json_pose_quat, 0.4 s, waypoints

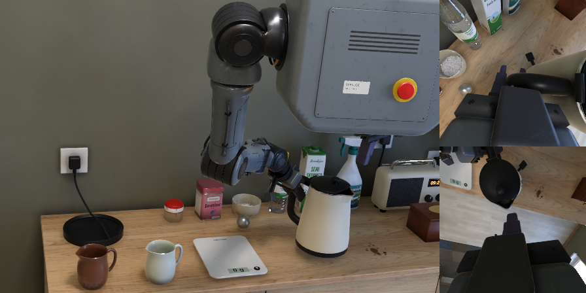R 388 -195 1141, 13 9 -99, 58 -81 0, 0. L 536 -63 960, 42 -53 -74, -79 -62 -1, 28. Camera -1203 459 1761, 93 -15 -35, -12 -99 8
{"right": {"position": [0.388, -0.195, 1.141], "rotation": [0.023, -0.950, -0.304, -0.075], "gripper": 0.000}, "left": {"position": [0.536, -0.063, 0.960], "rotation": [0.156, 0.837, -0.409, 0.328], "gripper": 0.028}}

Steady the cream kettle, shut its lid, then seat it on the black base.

{"right": {"position": [0.370, -0.213, 1.145], "rotation": [0.023, -0.950, -0.304, -0.073]}, "left": {"position": [0.526, 0.031, 0.981], "rotation": [0.145, 0.870, -0.331, 0.336], "gripper": 0.000}}
